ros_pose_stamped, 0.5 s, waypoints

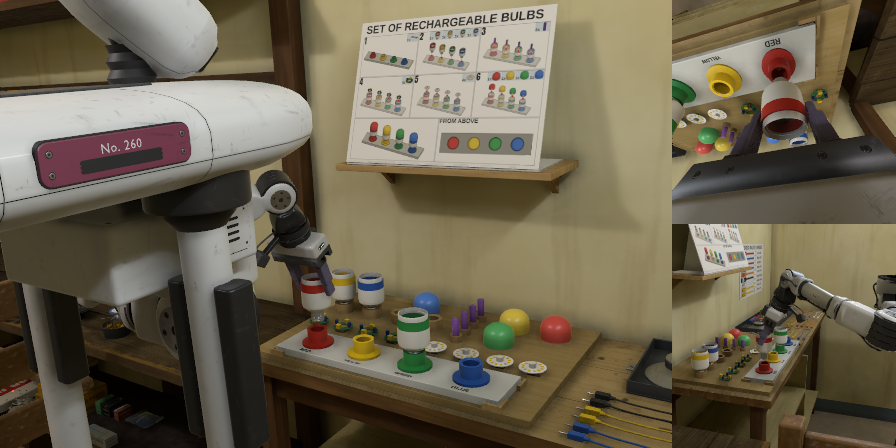R 664 161 952, 40 0 -92, 0 100 0, 57. Base. Camera -325 -634 1378, 78 58 -23, 58 -81 -6
pose: {position: {x: 0.6641, y: 0.1609, z: 0.9520}, orientation: {x: 0.000, y: 0.979, z: -0.001, w: 0.205}}
gripper: {position: 0.0574}
base: {forward: 0.0000, left: 0.0000, turn_left: 0.000}

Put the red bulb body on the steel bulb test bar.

pose: {position: {x: 0.6613, y: 0.1614, z: 0.9420}, orientation: {x: 0.000, y: 0.979, z: 0.000, w: 0.206}}
gripper: {position: 0.0542}
base: {forward: 0.0001, left: 0.0000, turn_left: 0.000}
